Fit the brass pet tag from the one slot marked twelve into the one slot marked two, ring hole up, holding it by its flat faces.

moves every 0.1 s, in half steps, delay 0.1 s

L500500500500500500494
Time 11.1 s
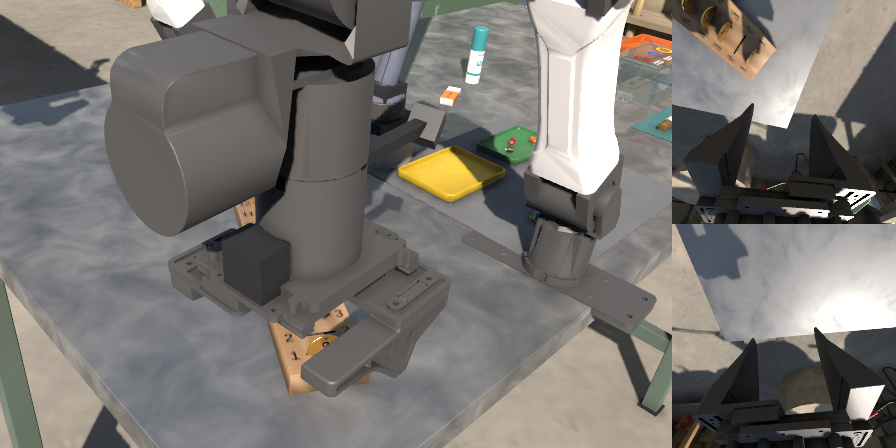C532 R403576435502600500574499432075 L512578336500600502574501433075

L495500517497502501500
L488500543497508503487
L479502576495514502500
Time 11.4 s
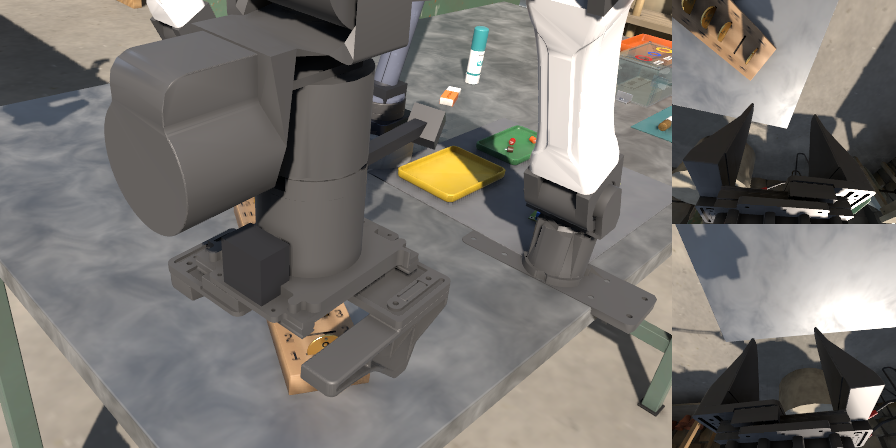C532 R403576435502600500574499432075 L512578336500600502574501433075

L469500609494522504481
L460498626491526505500
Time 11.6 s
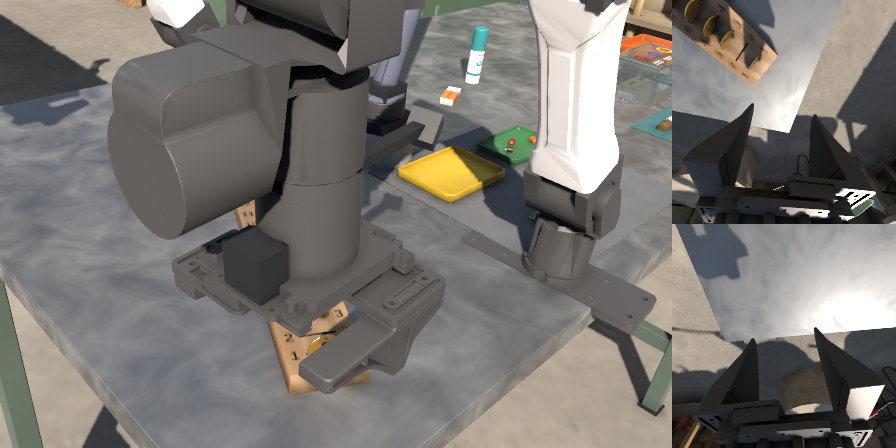C532 R403576435502600500574499432075 L511579343501600503571501430066

L459502633491526505493
L461508634491524505500
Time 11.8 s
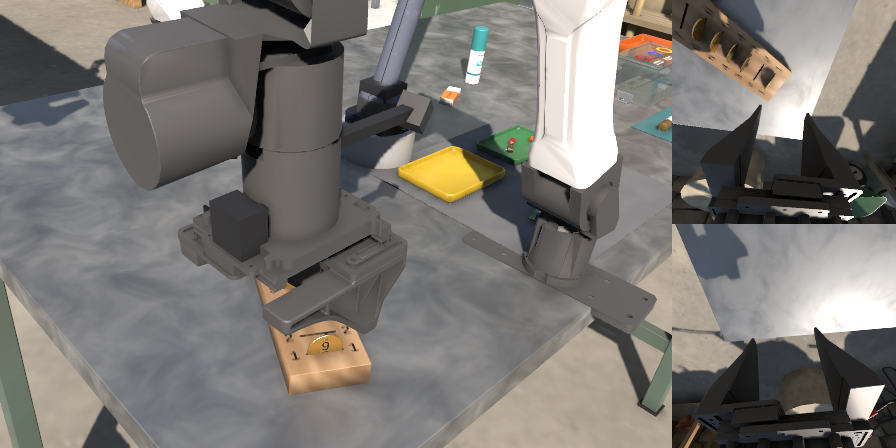C532 R403576434502600500574499432075 L508579353501600502565501424050

L463510632494524504494
L465510633493522506500
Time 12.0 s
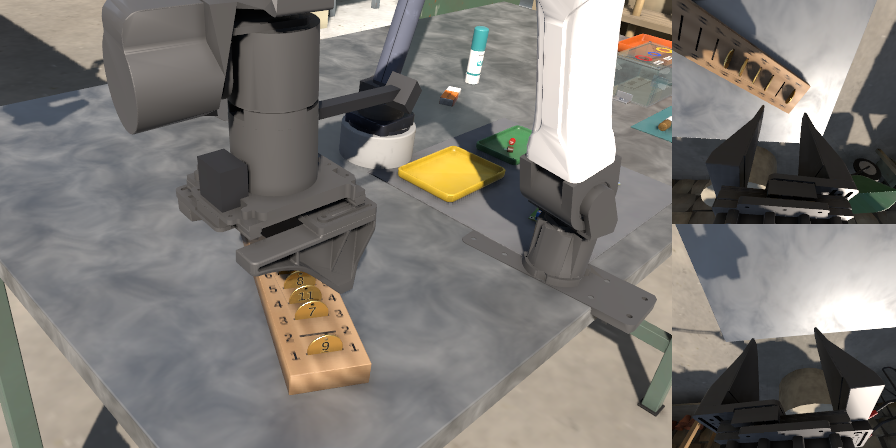C532 R403576434502600500574499432075 L506580361501600502560501420050

L463508634495522507493
L461510634495522507500
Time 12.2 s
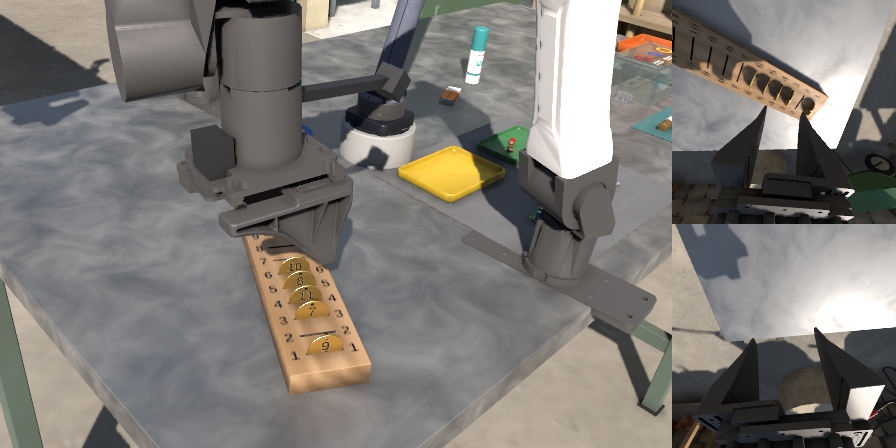C532 R403576435502600500574499432075 L504581372501600501553501415044

L455516636496522505494
L454518633495520502500
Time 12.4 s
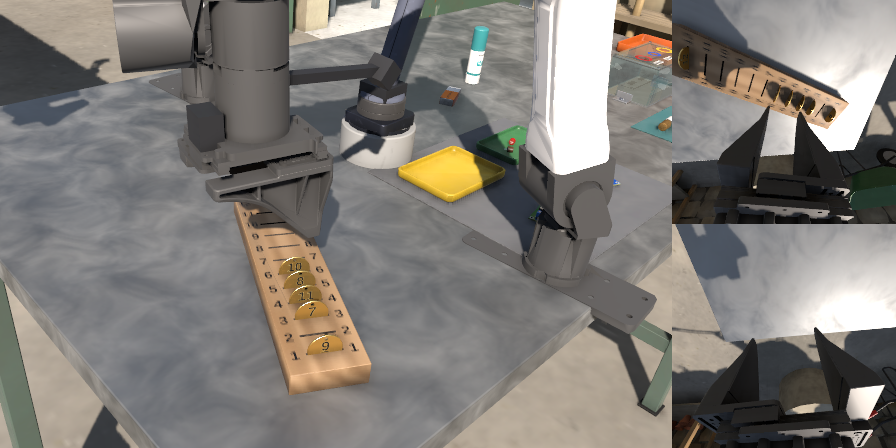C532 R403576435502600500574499432075 L500582385500600501544501410031

L457518632496520500493
L460520616496516500500
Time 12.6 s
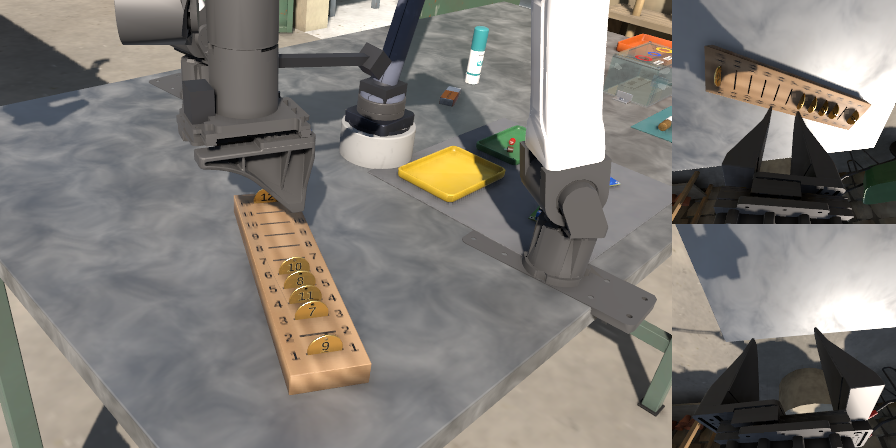C532 R403576435502600500574499432075 L498582393499600500538501408031

L463514593497512503500
L473508562
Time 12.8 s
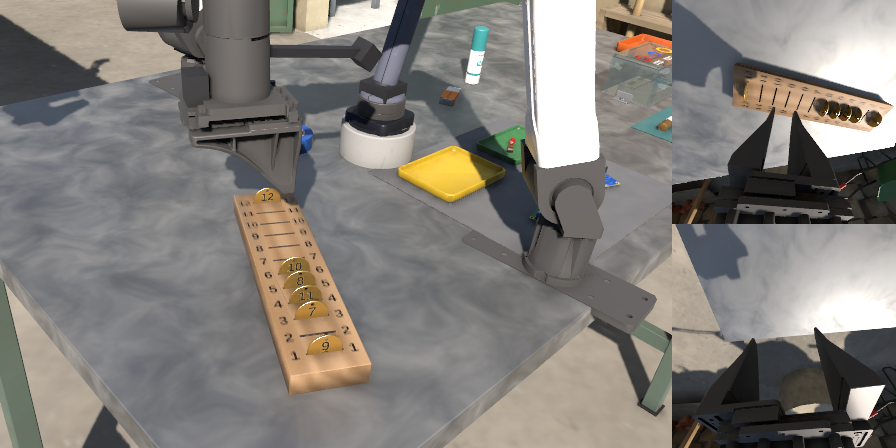C532 R403576434502600500574499432075 L496584403500600500532500405024

L478504534497500503500
hold
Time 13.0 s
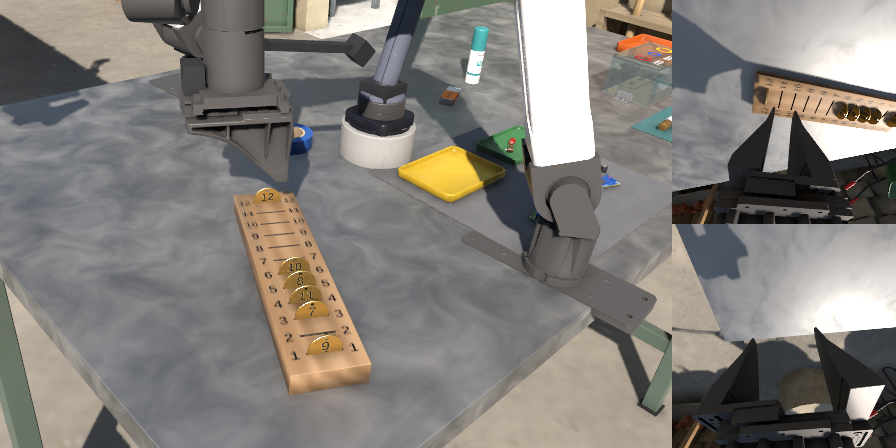C532 R403576435502600500574499432075 L494585410500600500528500404024

hold
L491506500
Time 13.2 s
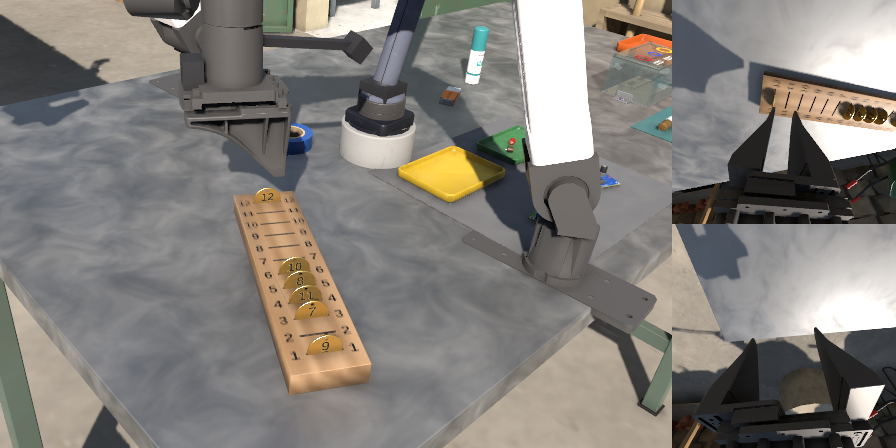C532 R403576435502600500574499432075 L493585412499600500528500404024

L493518510504502500500
L494534519510506498500
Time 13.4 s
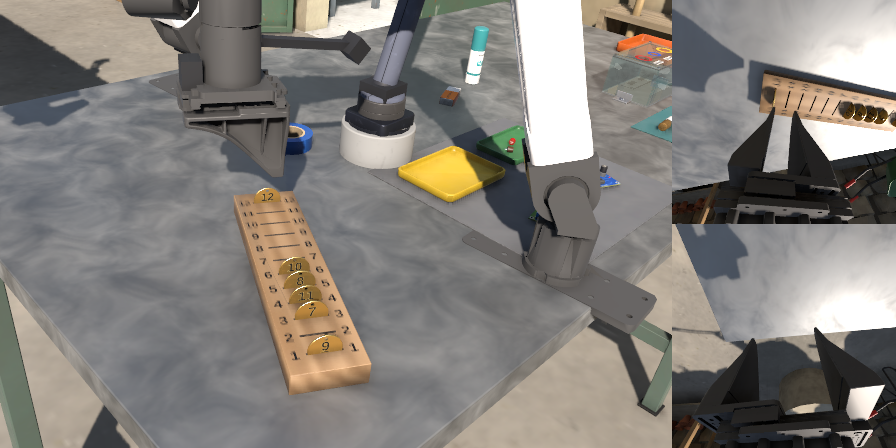C532 R403576435502600500574499432075 L493585412499600500528500404024

L492550523512508499500
L495562522512508497500
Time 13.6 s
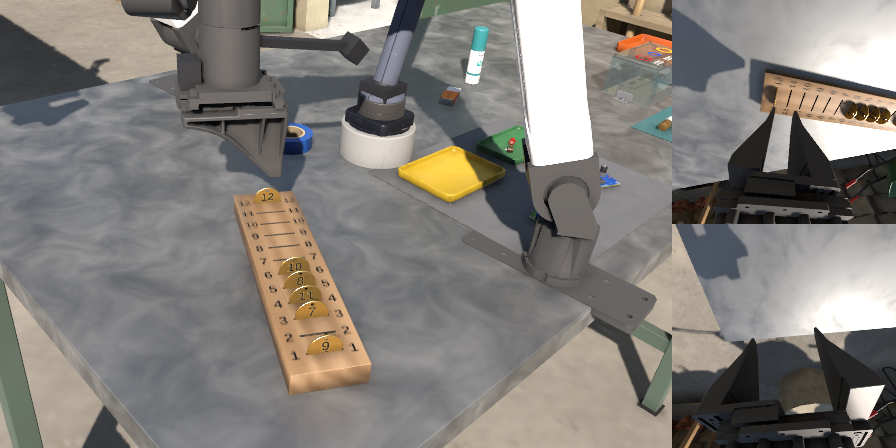C532 R403576435502600500574499432075 L492585412498600501528502404024

L498562519
L495552515507506499490
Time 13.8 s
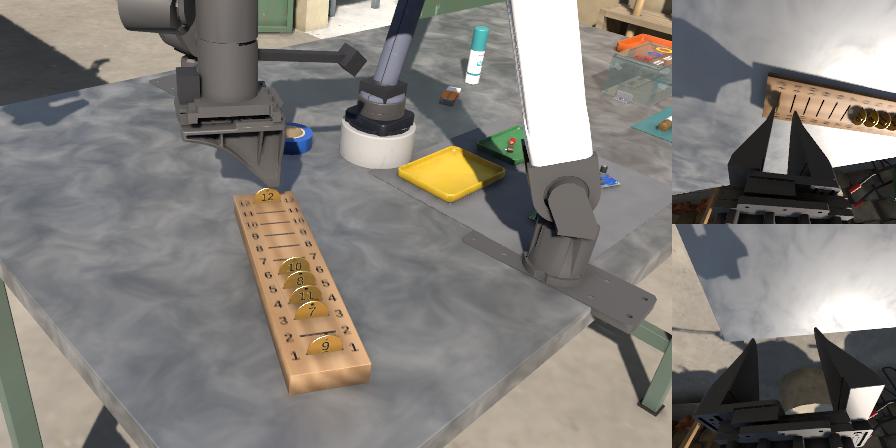C532 R403576435502600500574499432075 L492589413499600503527503404024

L494540513
L496532509
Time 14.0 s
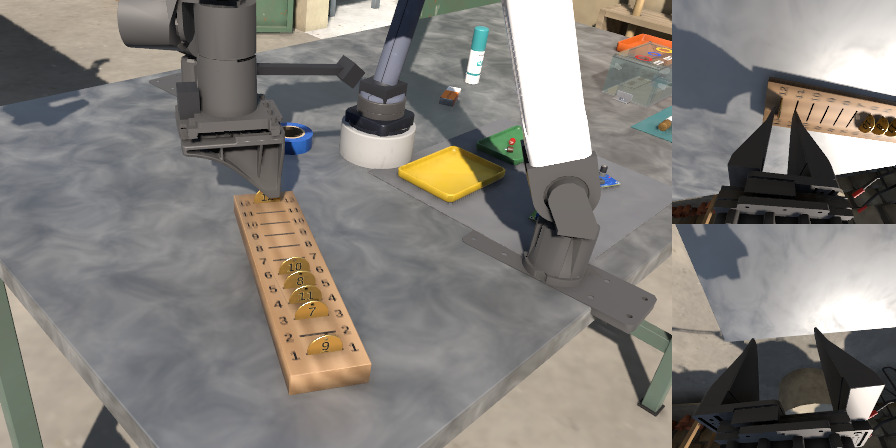C532 R403576435502600500574499432075 L492592414500600504527504404015

L499526508
hold
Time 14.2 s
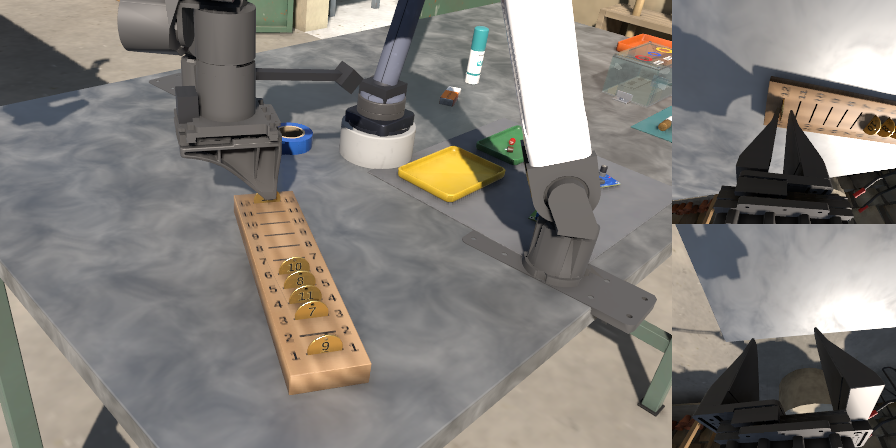C532 R403576435502600500574499432075 L492594414498600505526505404014

hold
hold
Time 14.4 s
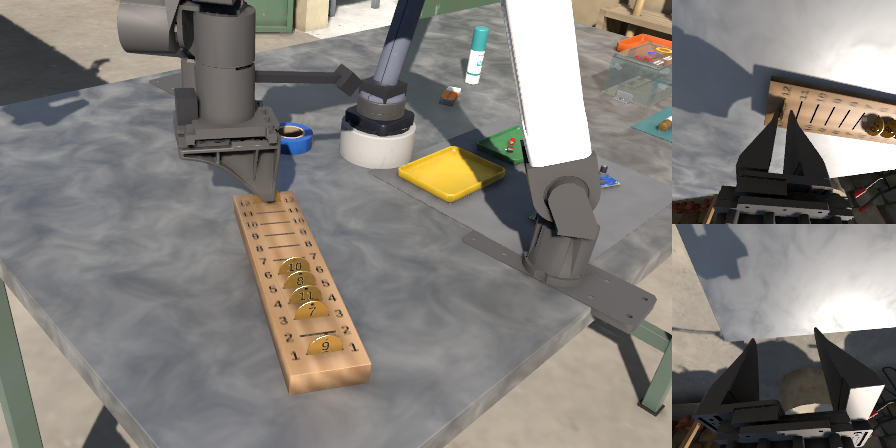C532 R403576435502600500574499432075 L491594414497600505526506404014

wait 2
L505510509502504495496
L502506510502504495493
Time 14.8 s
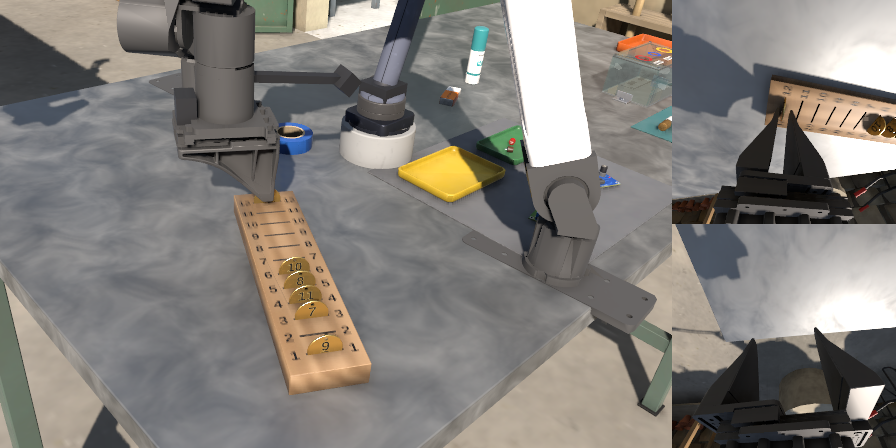C532 R403576435502600500574499432075 L491594414497600505526506404014

L502504510
hold
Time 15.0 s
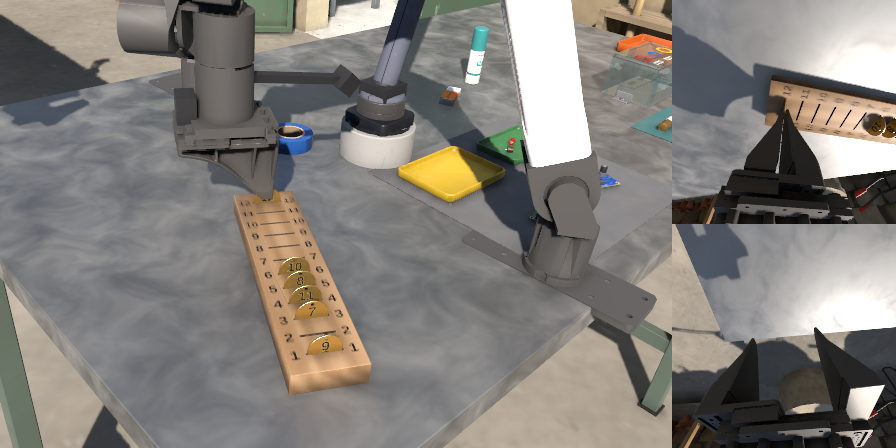C532 R403576435502600500574499432075 L491594414498600505526506404003

hold
hold
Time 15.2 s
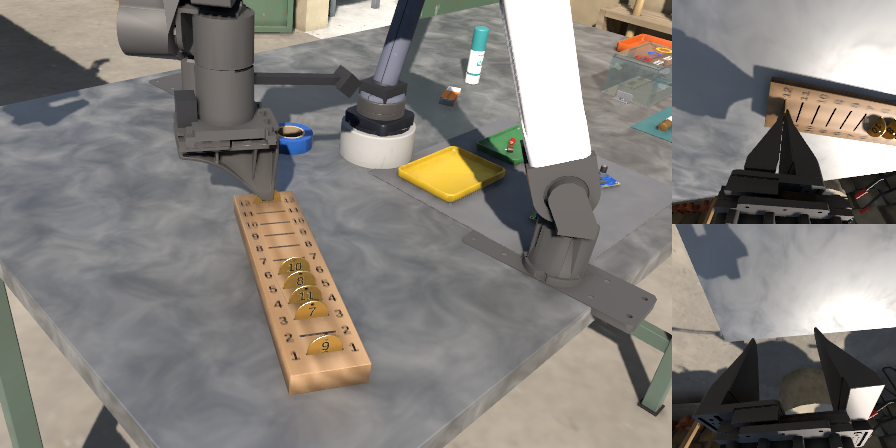C532 R403576435502600500574499432075 L491594414499600505526506404003

hold
L499502508503504497495
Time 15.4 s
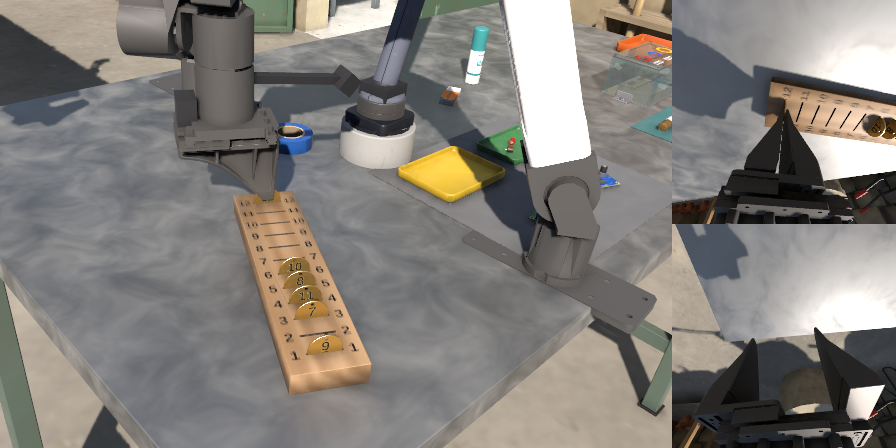C532 R403576435502600500574499432075 L491594414499600505526506404003

hold
hold
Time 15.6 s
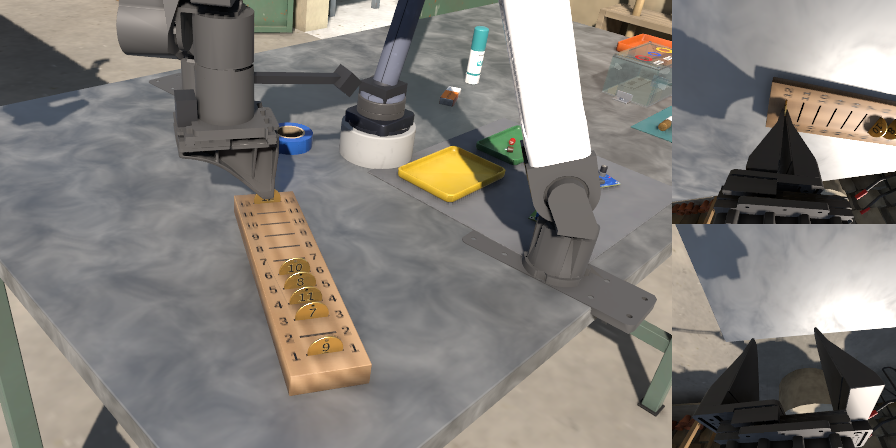C532 R403576435502600500574499432075 L491594415499600506526506404001

hold
hold
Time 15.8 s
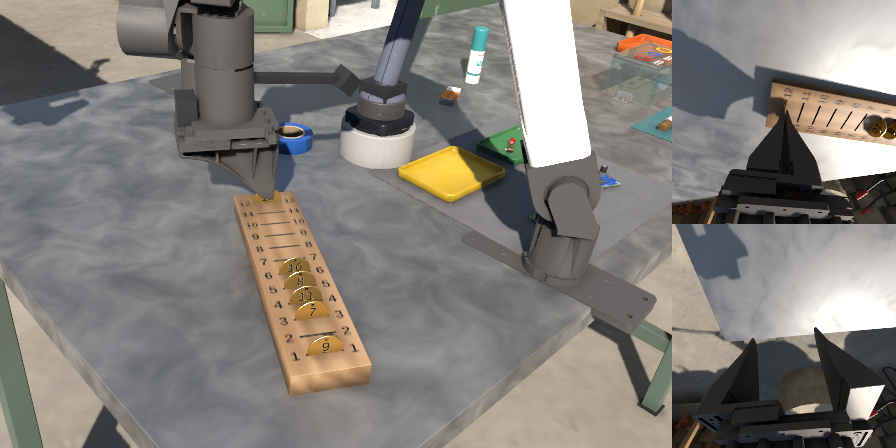C532 R403576435502600500574499432075 L492594415499600506526506404000

L497502507501504498500
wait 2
L498484505502504501500
L498466504503504503500
L498444504
